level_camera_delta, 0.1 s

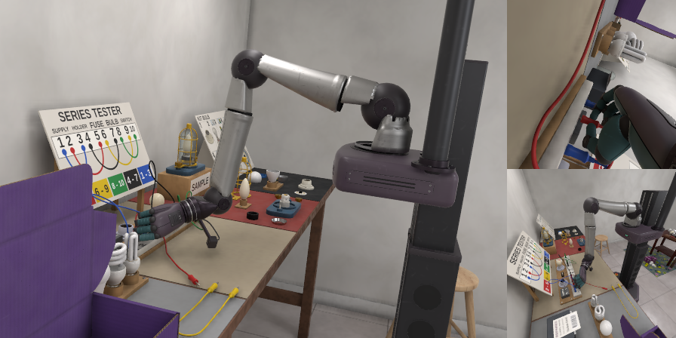R -264 454 1232, -92 35 16, -17 -1 -99, 0, tips 17 36 106, 19 57 108, 7 45 63, -10 43 56, -22 42 51. Base. Camera 506, 2 21 98, 100 -9 0

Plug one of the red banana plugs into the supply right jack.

R501510502501500499500t503516491i503485490m500500500r500500500l501500500 B500500500
